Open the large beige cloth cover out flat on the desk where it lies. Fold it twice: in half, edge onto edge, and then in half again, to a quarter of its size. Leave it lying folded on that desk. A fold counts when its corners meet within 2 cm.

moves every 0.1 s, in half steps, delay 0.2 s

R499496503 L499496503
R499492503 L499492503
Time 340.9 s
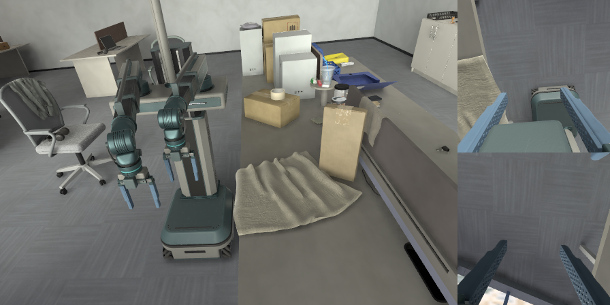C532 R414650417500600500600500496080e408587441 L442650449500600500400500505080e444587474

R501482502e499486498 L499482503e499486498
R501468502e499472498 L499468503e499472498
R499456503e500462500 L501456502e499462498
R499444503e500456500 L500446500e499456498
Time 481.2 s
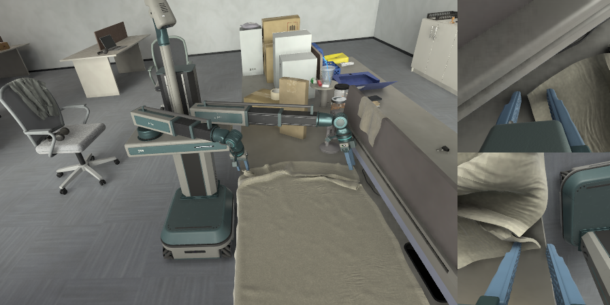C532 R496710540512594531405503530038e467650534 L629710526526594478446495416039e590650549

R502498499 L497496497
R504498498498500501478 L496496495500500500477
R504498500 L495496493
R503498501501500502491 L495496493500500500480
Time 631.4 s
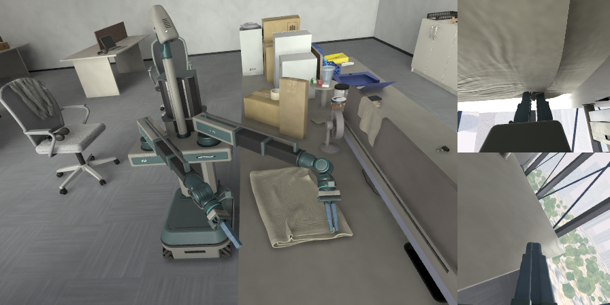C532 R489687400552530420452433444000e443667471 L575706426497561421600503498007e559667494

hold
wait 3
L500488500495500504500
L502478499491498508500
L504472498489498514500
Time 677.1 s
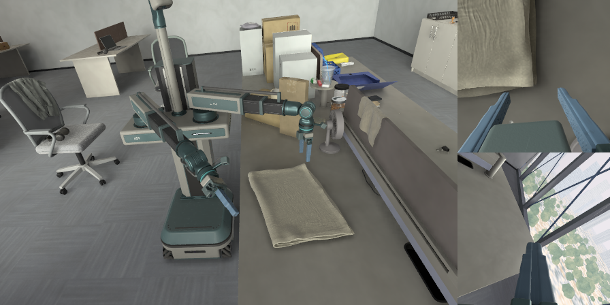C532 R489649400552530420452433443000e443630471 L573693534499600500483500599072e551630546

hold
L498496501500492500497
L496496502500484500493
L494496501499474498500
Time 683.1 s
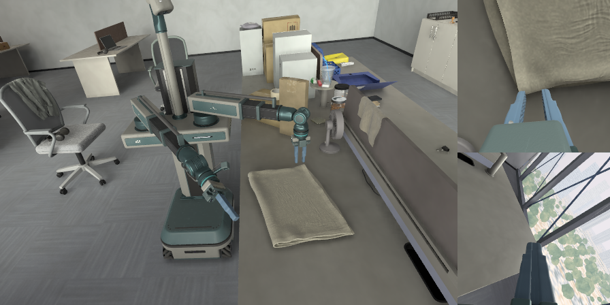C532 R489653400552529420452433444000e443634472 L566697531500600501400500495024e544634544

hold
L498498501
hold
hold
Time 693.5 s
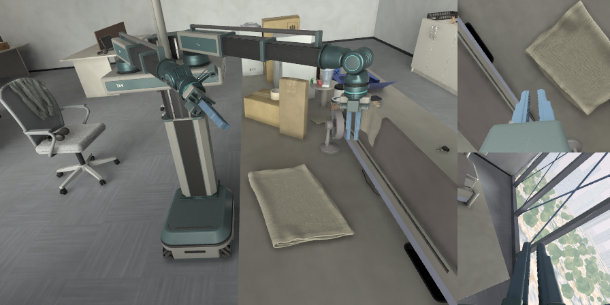C532 R489575400552530420452433444011e443556472 L586619447504600495412506547011e567556470

L491494604501478502500
R497496503500500500505 L491494604501478502505
L493494604500478500500
R499496503500500500505 L493496604500478500504
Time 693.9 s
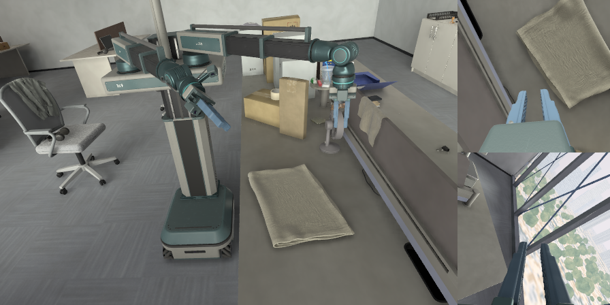C532 R489575400552530420452433443020e443556472 L585619466504600495406505534020e564556490

L491496604501478502500
R498496501500500500504 L491496604501478502505
L491496604501478502500
R497494503500500500505 L491496604501478502504
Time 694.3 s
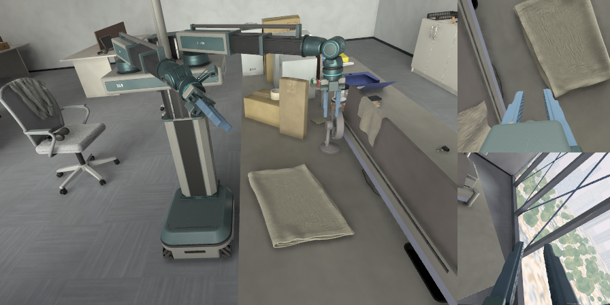C532 R489575400552530420452433443030e443556472 L583619491503600495401504516029e561556510

L490496603501478502500
R497496503500500500504 L490496603503478501505
L491496604503478501500
R496496502500500500505 L491496604501478502504
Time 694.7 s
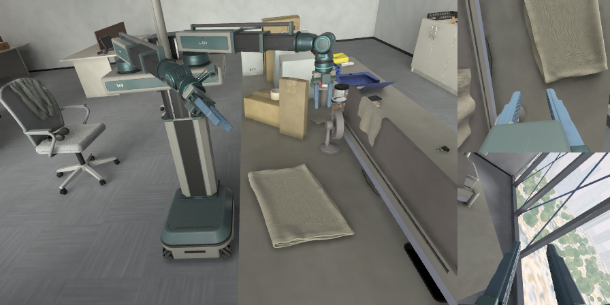C532 R489575400552530420452433443039e443556472 L581619513503600496400503499038e559556530

L491496604501478502500
R497496503500500500504 L493496604500478500505
L493496604500478500500
R499496503500500500505 L491496604503480501505
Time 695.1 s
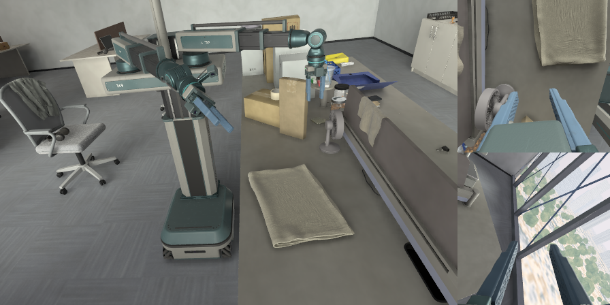C532 R489575400552530420452433443048e443556472 L580619535502600497402501482047e556556549

L490496603503480501500
R498496501500500500504 L490496603501478502504
R496496502 L491496604501478502500
R496496502500502500505 L491496604503478501505
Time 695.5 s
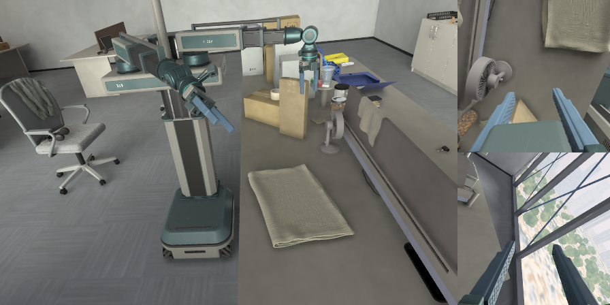C532 R489575400552530420452433443057e443556472 L578619555502600498405501469057e553556567

L491496604502478499500
R499496503500500500504 L490496603502478499504
L490496603503478501500
R496496502500500500505 L492496602501478502505
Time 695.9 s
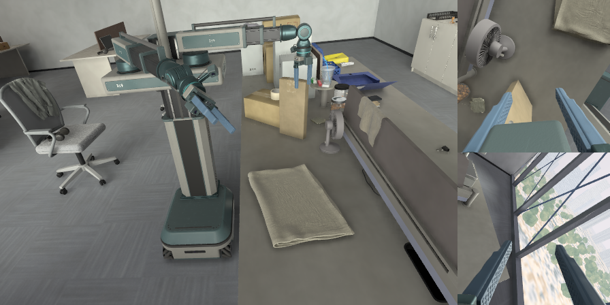C532 R489575400551530420452433444066e444556472 L577619580501600498413500451066e551556585

L493496604501478502500
R496496502500500500503 L492496602503478501503
L492496595503480501500
L491496585502482499500
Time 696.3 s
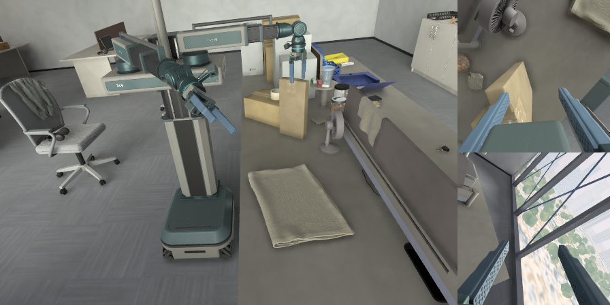C532 R489575400552530420452432444075e443556472 L575619602500600499422499437075e549556603

L494496566502486499500
L496496545502490499500
R498498501 L497496523
L497496508
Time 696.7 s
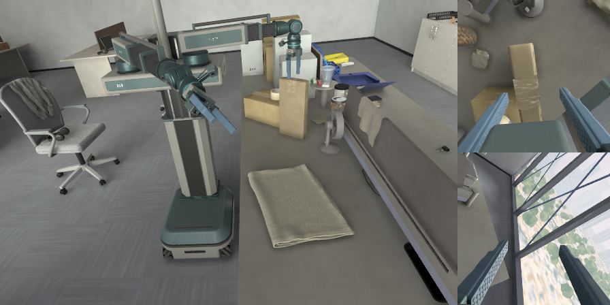C532 R489575400552530420452432444078e443556472 L574619619500600499431500428078e548556617

hold
hold
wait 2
R496496502
hold
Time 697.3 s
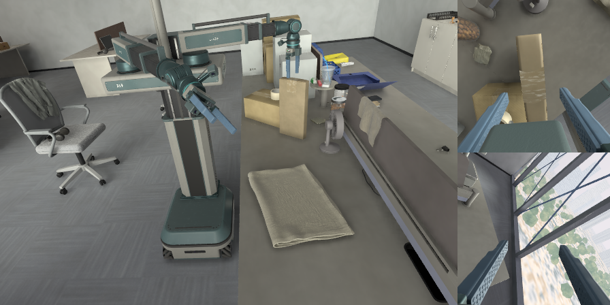C532 R489575400552530420452432444078e443556472 L574619623500600500433500426078e548556619

hold
R496498502
hold
L498498501
R498506501e500510500 L498506501e504510500
R498522501e500526500 L498522501e504526500
R498540501e500538500 L498540501e503538501
R498548501e500544500 L498548501e503544501
R496550502e500544500 L498550501e503544501
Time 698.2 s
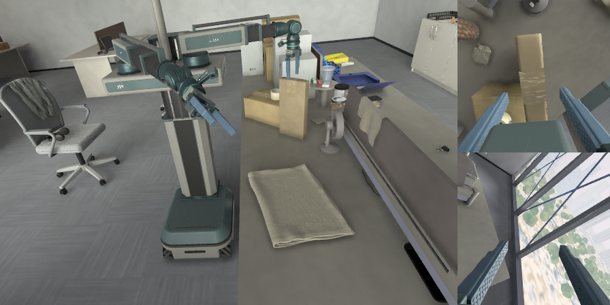C532 R488577400552530420452432444078e443558472 L574621623500600500433500426078e548558619

R497542503499500498500e500544500 L498546501e503544501
R496530502e498538501 L498534501e503538501
R498512501 L498516501
hold
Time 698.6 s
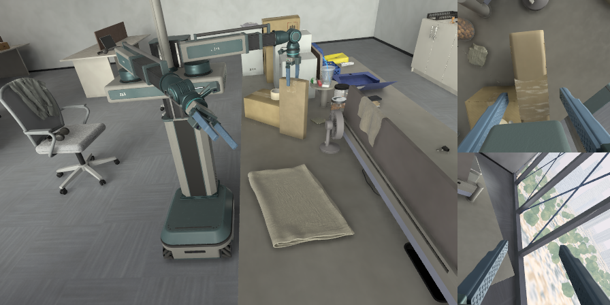C532 R488588400552531420452433443078e443568472 L574631623500600500433500426078e548568619

hold
hold
hold
L496496502500500500494
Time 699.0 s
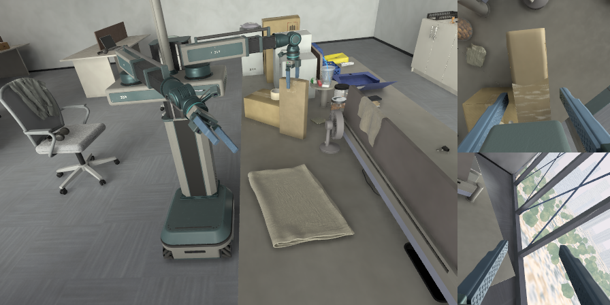C532 R488590400552530420452433444078e443570472 L574633623500600500433500426078e548570619

hold
hold
L498496501500500500494
L498496501500500500494
L498496501500500500494
